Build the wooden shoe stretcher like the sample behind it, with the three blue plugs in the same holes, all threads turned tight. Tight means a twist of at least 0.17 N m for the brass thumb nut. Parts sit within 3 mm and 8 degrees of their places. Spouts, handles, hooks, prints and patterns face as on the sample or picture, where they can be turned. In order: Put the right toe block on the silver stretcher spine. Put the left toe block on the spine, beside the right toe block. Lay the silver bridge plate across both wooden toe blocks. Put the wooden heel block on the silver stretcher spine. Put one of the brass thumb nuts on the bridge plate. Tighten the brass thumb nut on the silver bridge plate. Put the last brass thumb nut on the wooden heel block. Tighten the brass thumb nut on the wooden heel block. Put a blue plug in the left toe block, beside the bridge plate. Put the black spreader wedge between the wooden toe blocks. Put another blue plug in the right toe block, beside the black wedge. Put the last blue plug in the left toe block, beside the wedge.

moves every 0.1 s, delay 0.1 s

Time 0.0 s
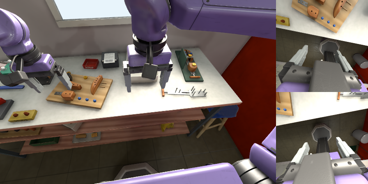C552 R506569309500600500599500513094e587520288 L422584320500600500599500514094e379534248 E492552

hold
R500498500 L500498500
R500492500e500493500 L500492500e500493500
R500484500e500484500 L500484500e500484500
R500475500e500476500 L500475500e500476500
R500468499e500471499 L500468500e501470500
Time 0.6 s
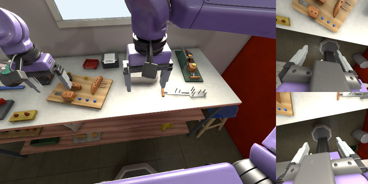C552 R506569309500600500599500513094e586520287 L422584320500600500599500514094e379534248 E492552

R500465499e499469498 L500465500e502468499
R500467500e500470499 L500467500e501469499
R500470500e500471500 L500470499e500471500
R500471500e500471500 L500471499e500471500
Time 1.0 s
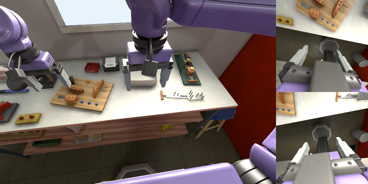C552 R505567309500600500599500513094e586520287 L421582320500600500599500514094e380534248 E492552

R500472500e500471500 L501472500e500472500
R500473500e500472500 L501472500e500472500
R501473500e500472500 L501473500e500472500
R501473500e500472500 L500472500e500472500
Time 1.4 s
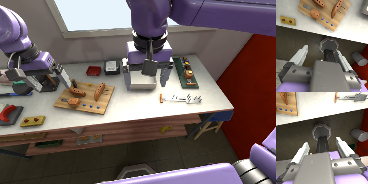C552 R505567309500600500599500513094e586520287 L422582320500600500599500514094e380534248 E492552

R501475500e501473501 L500475500e499473500
R500481500e501476502 L500481500e498477501
hold
hold
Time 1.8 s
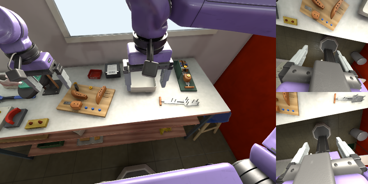C552 R506568309500600500599500513094e586520287 L422583320500600500599500514094e379534248 E492552

hold
hold
hold
hold
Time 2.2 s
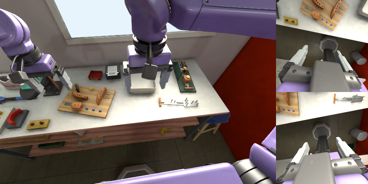C552 R506569309500600500599500513094e587520288 L422584320500600500599500514094e379535248 E492552

B500500499
B500500493
B500500484
B500500472
R502500500 B500500462
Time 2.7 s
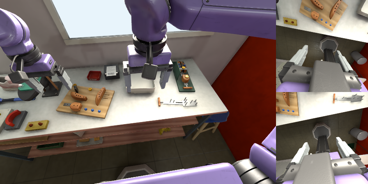C552 R506569309500600500599500513094e587520288 L422584320500600500599500514094e379534248 E492552

L502499501 B500500452
B500500444
B500500436
R501499500 L501500500 B500500430
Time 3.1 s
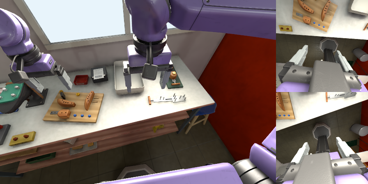C552 R506569309500600500599500513094e587520288 L422584320500600500599500514094e379534248 E492552

B500500425
B500500421
B500500418
R501500499 L501499500 B500500417
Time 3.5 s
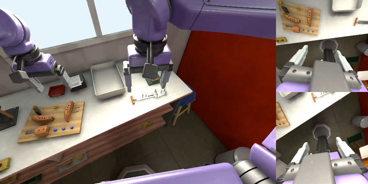C552 R506569309500600500599500513094e587520287 L422584320500600500599500514094e379534248 E492552

B500500417
B500500418
B500500421
B500500426
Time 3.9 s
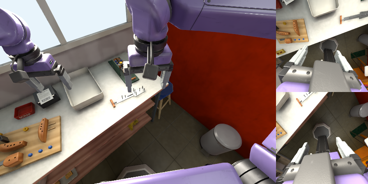C552 R506569309500600500599500513094e587520287 L422584320500600500599500514094e379534248 E492552

B500500432
B500500438
B500500446
R499500500 L499500499 B500500455
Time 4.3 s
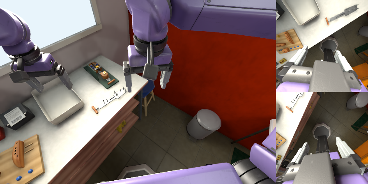C552 R506569309500600500599500513094e587520287 L422584320500600500599500514094e379534248 E492552

B500500465
B500500475
B500500485
R498500500 L498500499 B502500497
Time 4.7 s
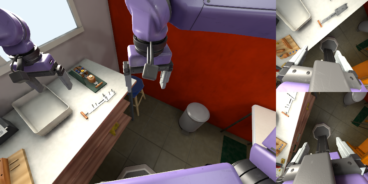C552 R506569309500600500599500513094e586520287 L422584320500600500599500514094e379534248 E492552

B511500514
B524501533
B537502550
R496502506 L496503505 B546502560
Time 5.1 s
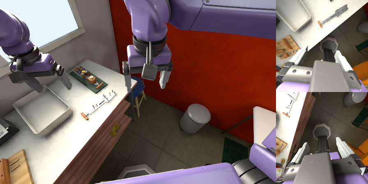C552 R505569310500600501599500513094e586520290 L421583321500600501599500514094e378535250 E492552

B550503564
R498500502 B549503564
B543502558
B534502543
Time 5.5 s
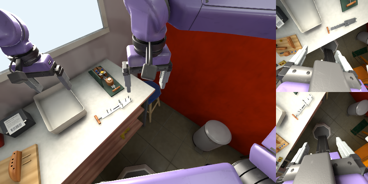C552 R505570309500600499599500513094e586520286 L421584320500600500599500514094e379534246 E492552

B521501527
hold
R504499496 L504498498
L504498497
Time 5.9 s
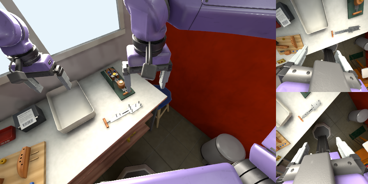C552 R506569309500600499599500513094e587520286 L422585320501600500599499514094e380534246 E492552

R502499497
hold
hold
E505501
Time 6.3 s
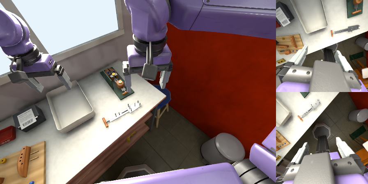C552 R505569309500600500599500513094e586520288 L421584320500600501599500514094e379534248 E492552

E524504
E555509
E590514
E620519
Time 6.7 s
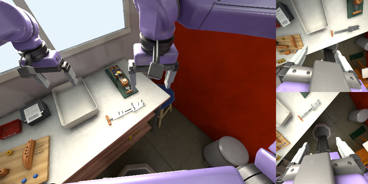C553 R512569309500600500600500505094e591520281 L429584326500600500600500506094e381534258 E497553

E637522
E640522
E628520
E602516
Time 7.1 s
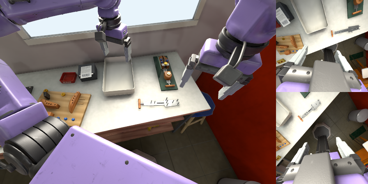C558 R549567293500600500589500454094e603518229 L486583350500600500589500455094e410533315 E527558

E566511
hold
L501500500
hold
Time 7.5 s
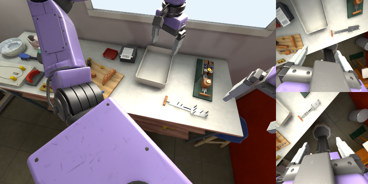C561 R566567273500600500567500426094e595518195 L528582349500600500568500426094e444532342 E548561

R500500499
hold
hold
hold
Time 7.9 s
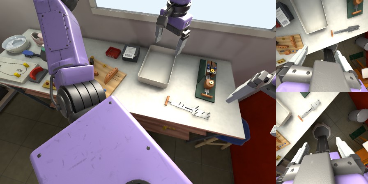C561 R567567272500600500566500425094e594517193 L530581348500600500567500425094e446532343 E548561

L500500500500501500500
L500502501500502500500
L500504502499505499500
L500507504498509499500
L500509505498513498500
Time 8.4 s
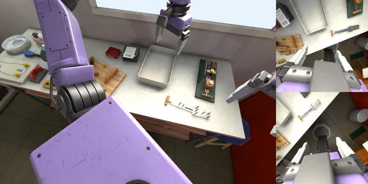C561 R567567272500600500566500425094e594517193 L530582348500600500565500424094e446532343 E548561

L500513507497517497500
L500516509497520497500
L499519510497524496500
L498522512497527495500
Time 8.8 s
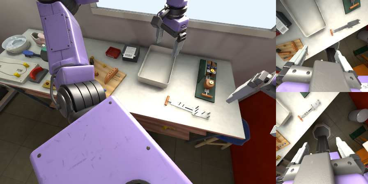C561 R567567272500600500566500425094e594517193 L530586350503600497552496414094e445536346 E548561

L497525513497530494500
L496529515497532493500
L494531516498535492500
L491534518499537492500
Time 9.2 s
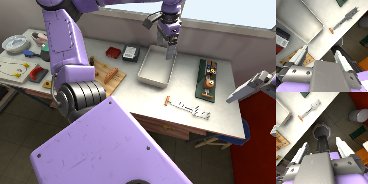C561 R567567272500600500566500425094e594518193 L529593354507599492522490403094e442543348 E548561

L488536519500538491500
L485538520501539491500
L482540521502540490500
L478542522503541490500e477532497
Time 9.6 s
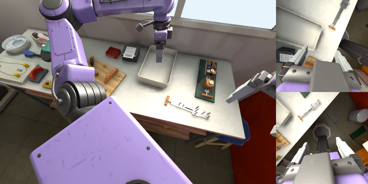C561 R567567272500600500566500425094e594518193 L526604360512598487481489402094e437553350 E548561

L474543523505541490500e476534495
L469544523506541491500
L465544522508541491500
L460544521508541492500
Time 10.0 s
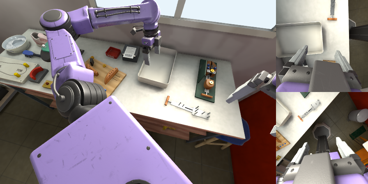C561 R567567272500600500566500425094e594517193 L518618367516598485440497420094e430563349 E548561

L457543520509541494500
L453542519510540495500
L450540518510539497500
Re500500499 L448537517511538498500e473512479
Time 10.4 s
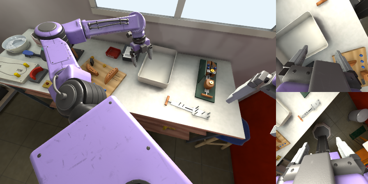C561 R567567272500600500566500425094e594518193 L505632374517598486411509455094e422570344 E548561

L446534515510537500500e475507479
L445531514510535501500e476503479
L445526512509534502500e478500480
L446523510508532503500
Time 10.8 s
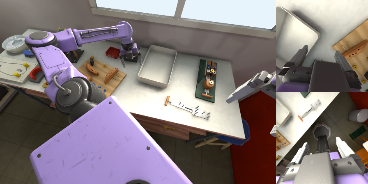C561 R567567272500600500566500425094e594517193 L489643379514599491401513495094e413573337 E548561

L448520508507530504500
L451517507507527505500e483499481
L455514505506524505500e486496484
L460511504505522505500e488493486
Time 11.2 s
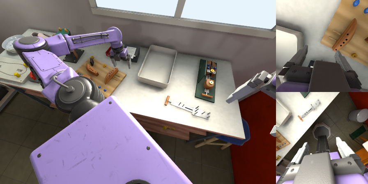C561 R567567272500600500566500425094e594517193 L472650382508600495405509529094e407573331 E548561

L465508503504519504500
L471506503503515504500
L477504502502512503500
L484503501501508503500
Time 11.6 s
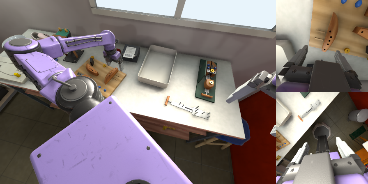C561 R567566272500600500566500425094e594517193 L460653383503600499413503549094e404572326 E548561

hold
L496500500500502501500
hold
hold
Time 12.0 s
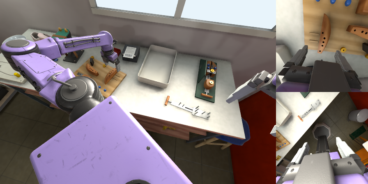C561 R567566272500600500566500425094e594517193 L456654384500600500417500555094e403572325 E548561

hold
L499512500500500500460
L499523500500500500460
L499531500500500500460
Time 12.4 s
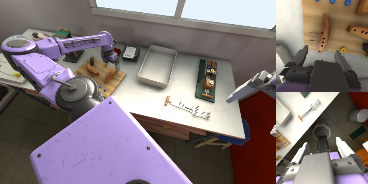C561 R567566272500600500566500425094e594517193 L456655384500600500417500556076e403572325 E548561

L500530500500500500486
L500523500
L500516500
L500509500
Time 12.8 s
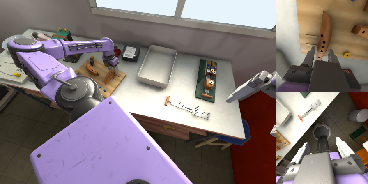C561 R567566272500600500566500425094e594517193 L456664384500600500417500556046e405572328 E548561

L500505500
hold
L500501500
hold
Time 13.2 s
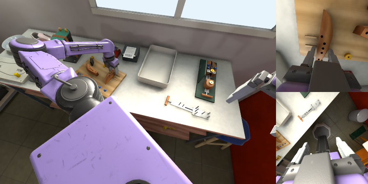C561 R567566272500600500566500425094e594517193 L456666384500600500417500556046e405572329 E548561

L500500499500500500460
L500500499500500500460
L500500500500500500460
L500500500500500500490
L500500500500500500490
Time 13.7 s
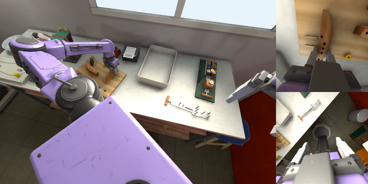C561 R567566272500600500566500425094e594517193 L456666384500600500417500556033e405572329 E548561

L500500500500500500490
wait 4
R505501499500505500500 L504488497500496500500
R511504499500510500500 L511475493500491500500
R519506498500516500500 L525464484500485500500
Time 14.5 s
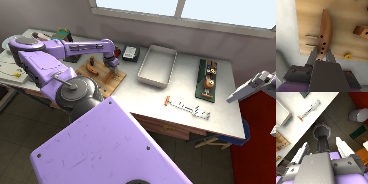C561 R568567272500600500564500423094e594517193 L456665383500600500416500554033e405572329 E548561

R525509496500520500500 L538461475500481500500
R530511495500523500500 L549464468500479500500
R534513495500524500500 L556469464500478500500
R536514496500525500500 L559475462500477500500
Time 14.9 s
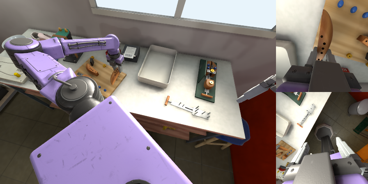C561 R575569271500600500546500411094e596519191 L468653376500600500407500536033e404572327 E548561

R537514496500525500460 L561480461500477500500
R537514496500525499460 L562484460499477500500
R537515496500524499460 L563486460499477500500
R536515496500524499460 L563488459499476500500
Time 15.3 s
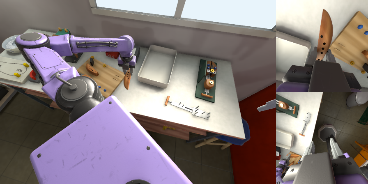C561 R587574270500600500521500402042e599522187 L487647364500600500401500512033e410572334 E548561

R536516496500524500500 L563490459500476500500
R536517496500525500500 L563492459500476500500
R536517496500525500500 L563493459500477500500
R536518496500525500500 L563495459500477500500e562503530
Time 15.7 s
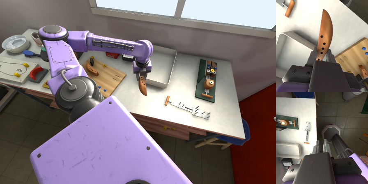C561 R598579269500600500494500400014e601525185 L507644351500600500401500486033e423572345 E548561

R535518495500525499500 L563496459500477499500e566505525
R535519495500524500500 L564497459500476499500
R535519495500525499500 L564498458500476499500
R534521496500524500500 L564499458500476499500
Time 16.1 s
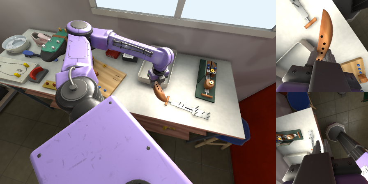C561 R609585267500600500467500406014e603529184 L527643338500600501408500462033e444573354 E548561

R533521496500525500500 L564500458500477499500
R533522496500525500500 L564501459500477499500e576499497
R532523496500525499500 L564503459500477499500e574501491
R530525496500524499500 L563505459499476499500e574501484
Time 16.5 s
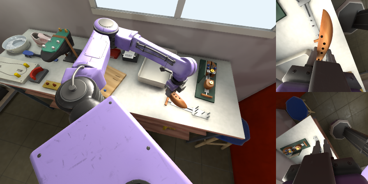C561 R620592266499600500443499418014e605532184 L547643325499600501420500440033e468572356 E548561

R529526496500524499500 L563506460499476499500e572502478
R526528497500524500500 L563508460500476499500e568504473
R523528497500525500500 L563511460500477499500
R517527498500525500500 L561515461500477499500
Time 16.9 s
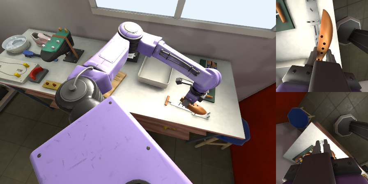C561 R629600265500600499423499436014e608536185 L567645312499600500438500422033e492573350 E548561

R512525498500524499500 L557519464500477499500e556511460
R507520499500522499500 L545522472500479499500
R503515499501518499500 L531522481500483499500
R501509500501512500500 L517517491500489499500
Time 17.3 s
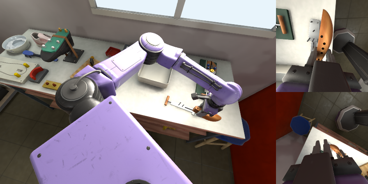C561 R633608265500600499409499458014e609539186 L584651301499600500458500409033e510575338 E548561

L508510497500494499500
R499501501500502500500
hold
hold
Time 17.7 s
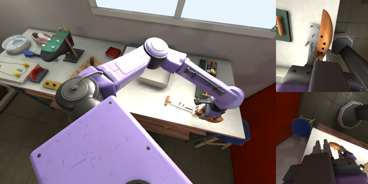C561 R633610265500600500406500465014e610540185 L588654300500600500465500406033e514578334 E548561

hold
L507505507
L513510513500501500500
L513512513
L509511508500501499500
